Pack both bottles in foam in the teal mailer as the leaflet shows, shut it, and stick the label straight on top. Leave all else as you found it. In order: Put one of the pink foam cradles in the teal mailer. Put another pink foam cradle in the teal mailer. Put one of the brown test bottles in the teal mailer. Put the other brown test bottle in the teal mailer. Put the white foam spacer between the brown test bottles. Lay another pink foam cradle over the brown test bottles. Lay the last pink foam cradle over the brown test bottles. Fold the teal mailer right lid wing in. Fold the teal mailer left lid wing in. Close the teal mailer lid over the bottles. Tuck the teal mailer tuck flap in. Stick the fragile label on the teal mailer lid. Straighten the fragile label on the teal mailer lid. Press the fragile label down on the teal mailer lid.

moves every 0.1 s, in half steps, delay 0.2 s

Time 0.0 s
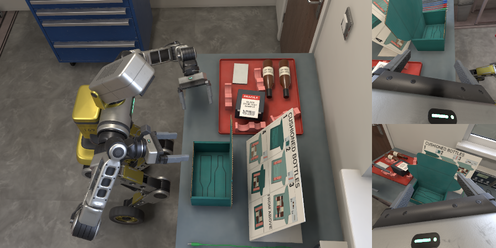C558 R477773396589540521536466413110e396797339 L488822468515549414406535504110e463845564

hold
L500476500
L500438500
L500436500
L500468500
L500494500
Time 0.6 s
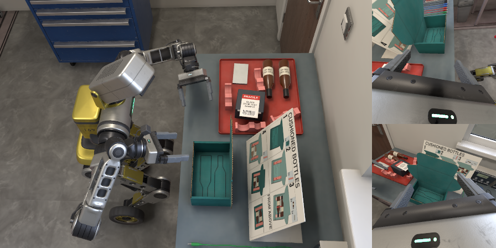C558 R477773396589540521536466413110e396797339 L488813468515549414406535504110e468839562

hold
hold
R500496500 L500498500
R500488500e500488500 L500488500e500490500
R500478500e502478499 L500476500e500476500
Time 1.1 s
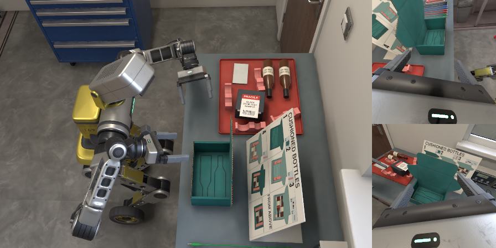C558 R477772396589540521536466413110e396797339 L488812468515549414406535504110e468838562

R500468500e502468499 L500466500e498466501
R500458500e498456501 L500458500e500458500
R500446500e496446502 L500448500e504450498
R500444500e496446502 L500446500e505450497
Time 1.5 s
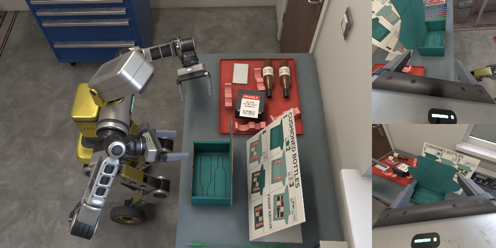C558 R477767396589540521536466413110e396790340 L488806468515549414406535504110e468831562

R500452500e498452501 L500452500e504454498
R500458500e498458501 L500458500e500458500
R500462500e500462500 L500462500e498460501
R500460500e500460500 L500460500e500460500
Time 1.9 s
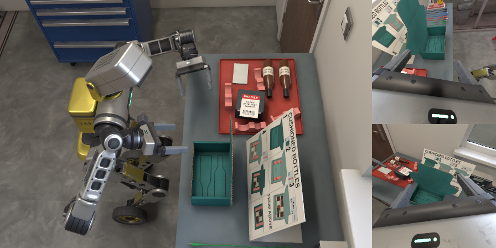C558 R477756396589540521536466413110e395779340 L488795468515549414406535504110e469821561

R500462500e502462499 L500462500e500460500
R500460500e500460500 L500458500e500460500
R500458500e500458500 L500458500e500458500
R500456500e500456500 L500456500e500458500
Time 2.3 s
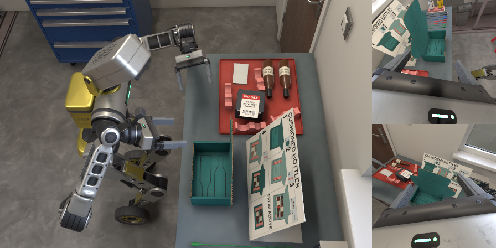C558 R477747396589540521536466413110e395771340 L488787468515549414406535504110e469812561

R500458500e500458500 L500460500e498458501
R500458500e500458500 L500458500e500458500
R500460500e502460499 L500460500e500460500
R500460500e500460500 L500458500e500458500
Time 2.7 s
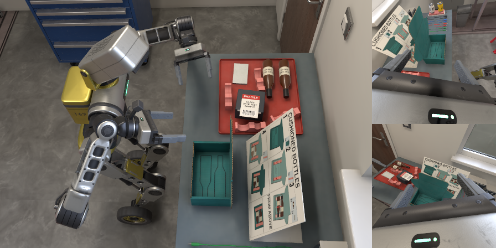C558 R477738396589540521536466413110e395762340 L488778468515549414406535504110e469803561

R500460500e500460500 L500460500e500460500
R500460500e500460500 L500460500e500460500
R500466500e504466498 L500466500e496464502
R500476500e507476496 L500476500e493470504
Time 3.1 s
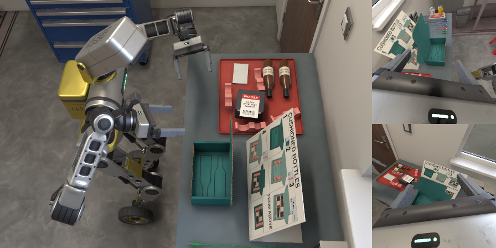C558 R477728396589540521536466413110e395753340 L488768468515549414406535504110e469795561

R500488500e505488497 L500488500
R500496500
hold
hold
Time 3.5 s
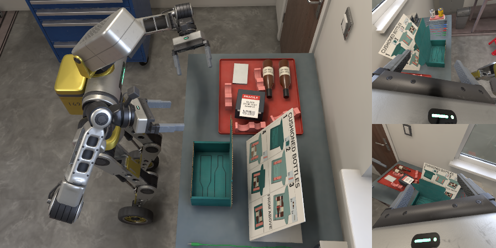C558 R477725396589540521536466413110e396750339 L488765468515549414406535504110e468791562

R500498500
hold
B500500496
B500500487
B500500474
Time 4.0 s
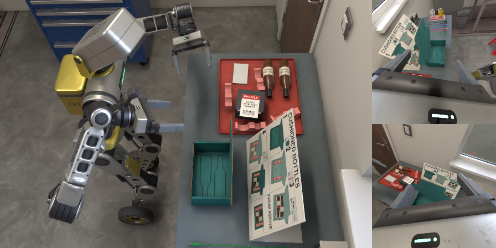C558 R476725395589540520535466413110e396750339 L488764467514549414406535505110e468791562

R499500498 L499500498 B500500461
B500500449
R499500498 L499500498 B500500440
B500500432
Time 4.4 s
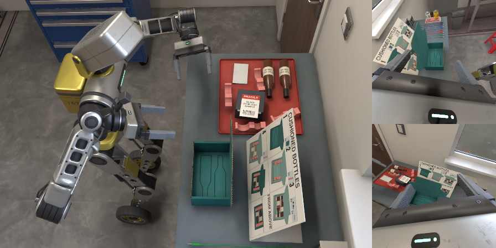C558 R468725387591540511526466410110e382750340 L488764457505549413407535514110e478791553

B500500427
R497498500 L499498498 B500500424
B500500423
L500500500 B500500425
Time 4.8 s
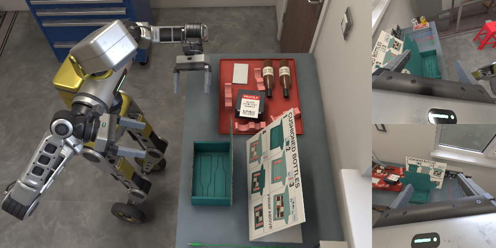C558 R449725373591540492506466406110e355750345 L483764437486549414413535534110e494791533

B500500429
B500500436
B500500444
R503500499 B500500455
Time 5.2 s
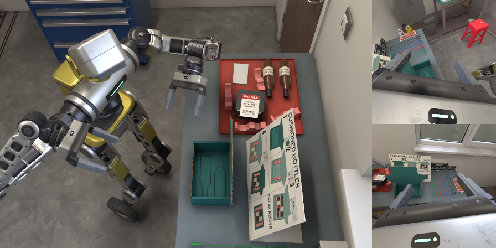C558 R428725364587540473486466407110e330750356 L475764419469549419422535551110e506791510

B500500466
L502500501 B500500479
R502500501
hold
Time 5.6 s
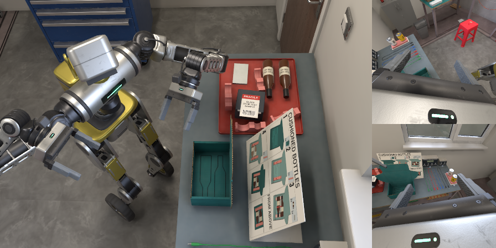C558 R416725361584540463476466409110e319750364 L469764411460549423428535560110e510791498

L501500503
hold
L500500500
hold
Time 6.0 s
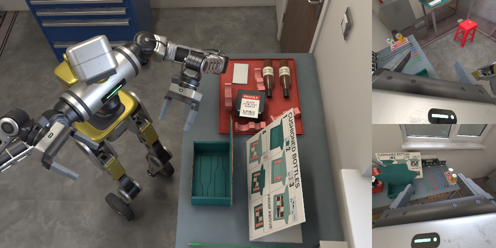C558 R417725361584540463476466409110e318750364 L469764411460549423428535559110e510791499

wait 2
E509498
E533492
E566484
E599476
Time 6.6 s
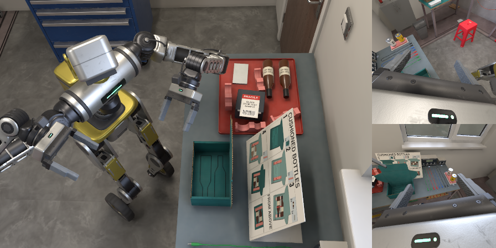C558 R417725361584540463476466409110e318750364 L469764411460549423428535560110e510791499

E624470
E637468
E634468
E617472
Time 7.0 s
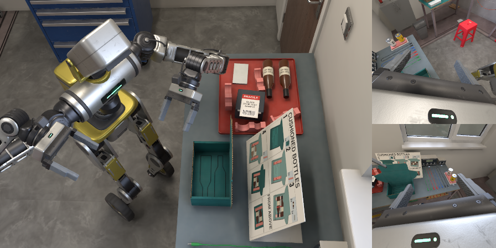C558 R417725361584540463476466409110e318750364 L469764411460549423428535560110e510791498

E587479
hold
hold
hold
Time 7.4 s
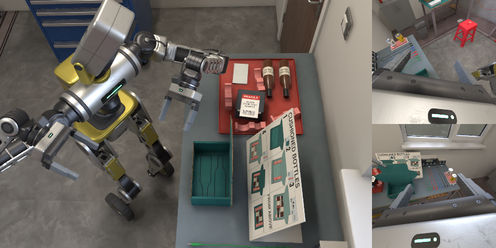C558 R417725361584540463476466409110e318750364 L469764411460549423428535560110e510791498

hold
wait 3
Le497506494
Le488524475
Le479540454
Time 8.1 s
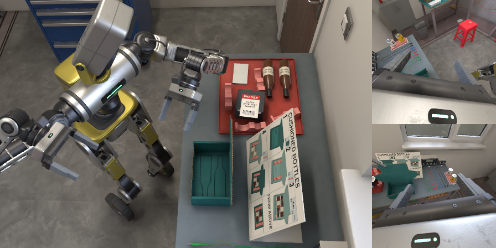C558 R417725361584540463476466409110e318750364 L469764411460549423428535560110e509791498

Le472546443
Le469542442
Le465536442
Le461534439
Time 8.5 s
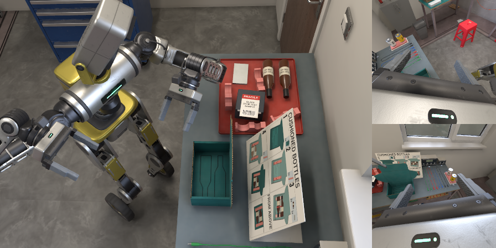C558 R417725361584540463476466409110e318750364 L469764411460549423428535560110e504800487

Le459528441
hold
Le490504485
hold
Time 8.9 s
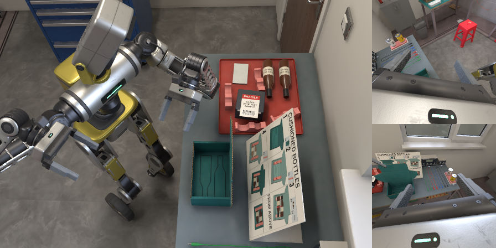C558 R417725361584540463476466409110e318750364 L469764411460549423428535560110e497806477

hold
hold
L521526533514494500500e528492555
L544552568531488502500e551482614
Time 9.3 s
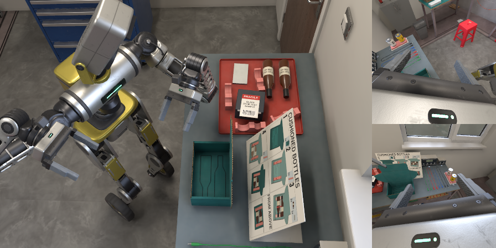C558 R417725361584540463476466409110e318750364 L469764411460549423428535560110e496806476

L555564585536484501500e551470642
L553562585536484501500e535462645
L550562582536484501500e520458641
L552562583537486503500e503466619
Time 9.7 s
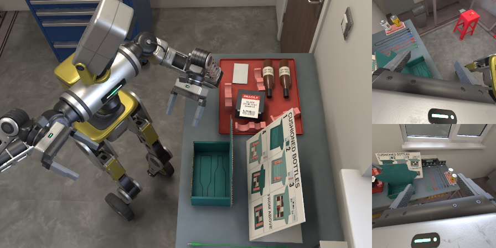C558 R417725361584540463476466409110e318750364 L478775425467564431422522559110e506800503

L552564583535486501500e491468606
L552562583535484501500e484464601
L550566584536482499500e479466590
L550568582536482497500
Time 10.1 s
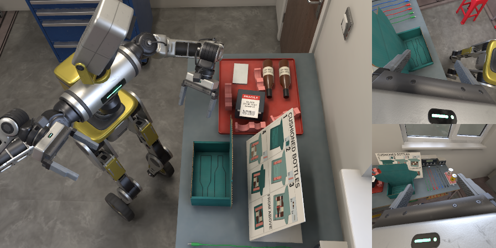C558 R417725361584540463476466409110e318750364 L489788443473580446416507553110e504793528

L550570580534480495500
L550570580533480493460
L550572578533478491500
L549572576531478490460
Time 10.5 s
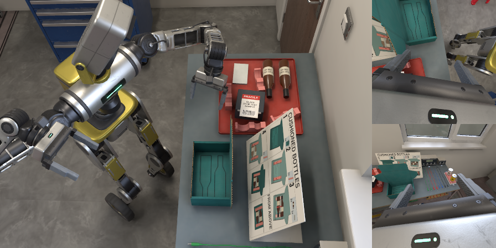C558 R417725361584540463476466409110e318750364 L501805462482593467408496539108e498786544

L549572576531478490476
L547572576531478490472
L545572576531478490500
L545572576531478490500
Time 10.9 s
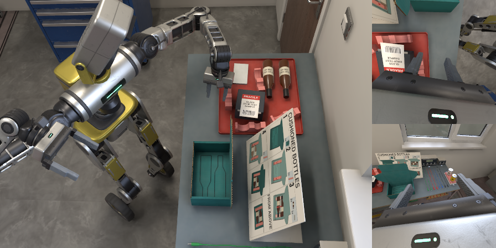C558 R417725361584540463476466409110e318750364 L510819476491598484403495524041e493776553

L547570576531478490500
L544566570529480490500
L527540545519488493500
L508514517
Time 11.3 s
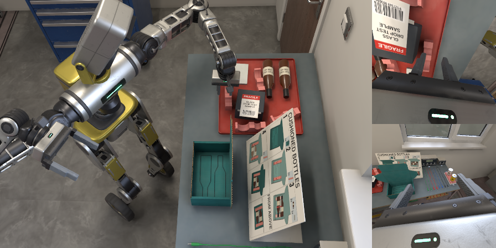C558 R417725361584540463476466409110e318750364 L521836494500600509400499506040e492773555

hold
hold
L498526502
L499552506
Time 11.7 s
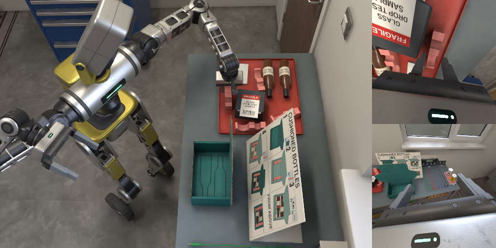C558 R417725361584540463476466409110e318750364 L522837497501599512400500504040e492774555

L499560506
L501552506
L501540504
L501528504
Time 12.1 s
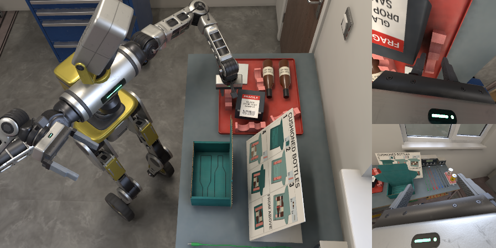C558 R417725361584540463476466409110e318750364 L522847498500599512400500504040e491778555

L500516502
L500508500500498500479
hold
L500502500500500500500
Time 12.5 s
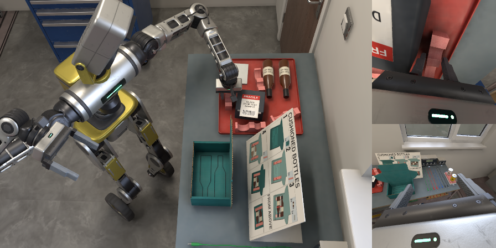C558 R417725361584540463476466409110e318750364 L522853499500599512400500504035e491780555

hold
hold
hold
hold
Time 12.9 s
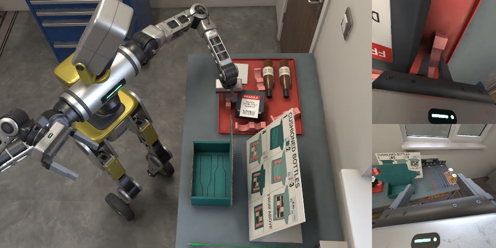C558 R417725361584540463476466409110e318750364 L522853498501599512400500504021e491780555

Le492524501
Le486540500
Le482548499
Le479552497
Le477556493
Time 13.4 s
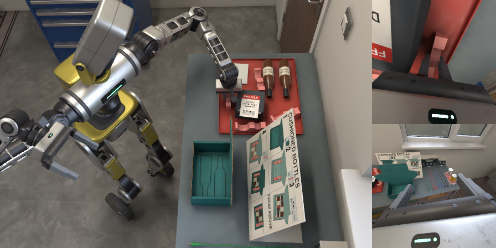C558 R417725361584540463476466409110e318750364 L522853498500599512400500504021e488787555

Le481546493
hold
hold
hold
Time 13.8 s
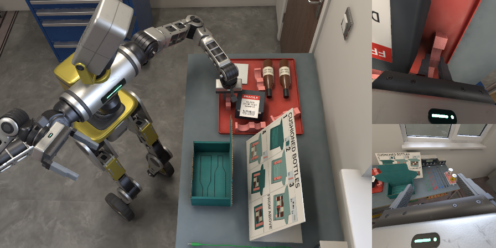C558 R417725361584540463476466409110e318750364 L522853499501599512400500504021e485796554

L500472500
L500444500
L502428500e518448510
L498428498500502500500e520440509
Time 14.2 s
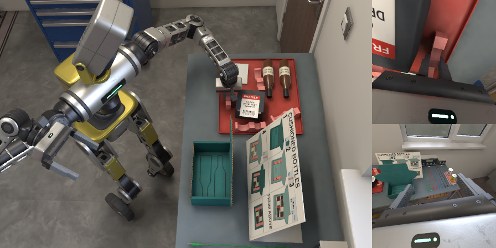C558 R417725361584540463476466409110e318750364 L522845498500599512400500504021e486793555

L490428483500508500500e524440501
L477434465500516500500e525468488
L462444445498526502500e526514468
L451458428498534502500e532538453
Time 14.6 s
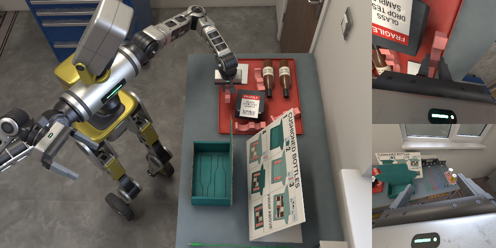C558 R417725361584540463476466409110e318750364 L520832495502599512400501510021e490782555

L448464423498536502500e540534438
L448464421498536502500e543524433
L450468418498538500500e545514421
L456472417498538500500e545504419
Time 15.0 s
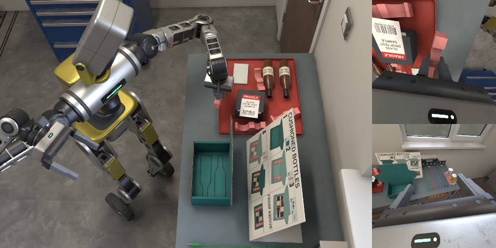C558 R417725361584540463476466409110e318750364 L509823479503599510406499535021e498789542

L463480414498536502500e542496415
L471488411498536502500e538490410
L478498406498536500500e532486411
L484504403498536500500e528474411
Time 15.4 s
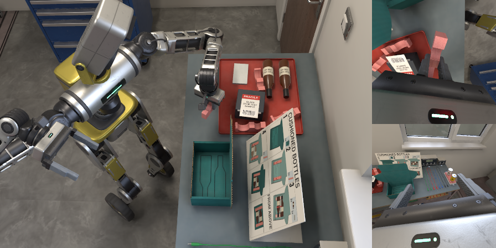C558 R417725361584540463476466409110e318750364 L501819461505600508419499559021e507788524

L490510402498538500500e522466414
L494514400498538498500e516462415
L496518400498536498500e510458414
L496518400500536500500e504458415
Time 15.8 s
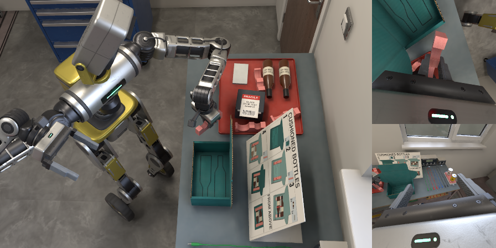C558 R417725361584540463476466409110e318750364 L498821440508599507439500579021e512782504

L496516400500538500500e493474410
L495516398498538498500e486490413
L495518398498538498500
L495518398498536500500
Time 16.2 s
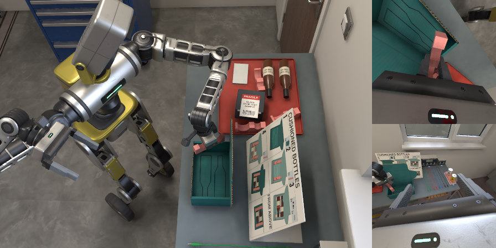C558 R417725361584540463476466409110e318750364 L497824419510599505463499593021e511776485

L495516398498536500500
L495518398498538498500
L495518398498538498500
L495516406498534500500
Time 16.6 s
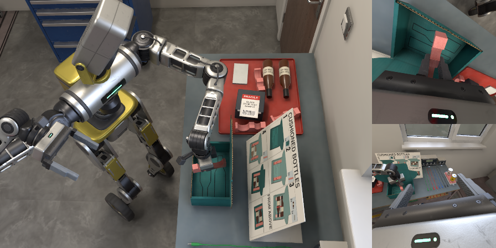C558 R417725361584540463476466409110e318750364 L496828397512599502489499599021e504775467

L498510442498522500500
L499504478
hold
hold
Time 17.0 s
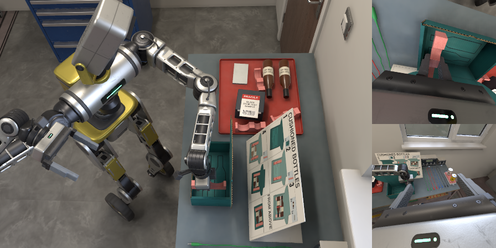C558 R417725361584540463476466409110e318750364 L496830384512599500506500600021e497775456

L510522499
L516542498500500502500
L514554500
L506558499
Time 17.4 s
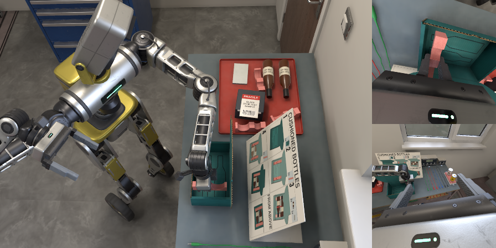C558 R417725361584540463476466409110e318750364 L498836384511599500506500600021e497777456

L502560500
L502558500
L502544500
L500530500
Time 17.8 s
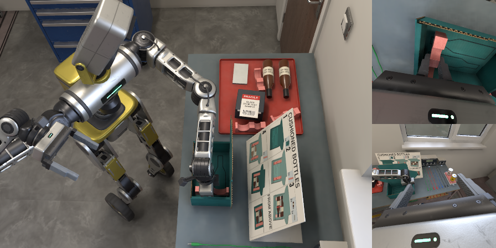C558 R417725361584540463476466409110e318750364 L499848384511599500506500600021e495783455

L500524500
L500520500
L500512500
L500504500500500500513
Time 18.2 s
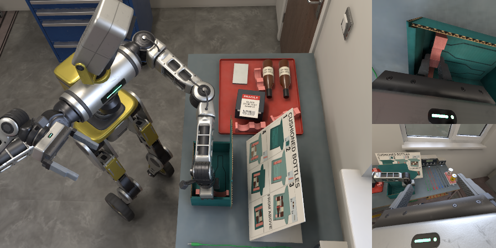C558 R417725361584540463476466409110e318750364 L499853384511599499506500600021e494786455

hold
hold
hold
hold
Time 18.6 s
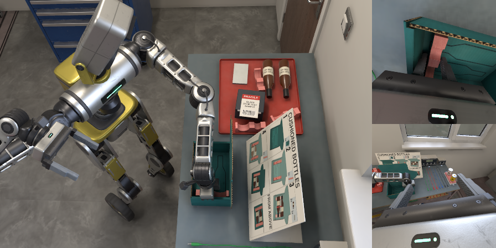C558 R417725361584540463476466409110e318750364 L499853384511599499506500600034e493786455

hold
L500470500
L500440500
L502426500
L501430504
L503430518502498500500
